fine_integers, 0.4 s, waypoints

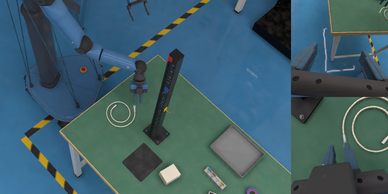R 589 -293 70, 14 -40 -91, -94 -33 0, 22. L 456 200 188, 55 -55 -63, -70 -72 1, 94. Base. Camera 729 -1344 2062, -5 48 -88, 96 27 10
58859,-29307,6975,23199,-16425,5113,2191,45632,20011,18788,23816,-9606,11352,9400,0,0,0

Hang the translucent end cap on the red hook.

58392,-32645,2041,23199,-16424,5111,2191,45655,20022,18778,23814,-9604,11352,9400,-13,-6,2
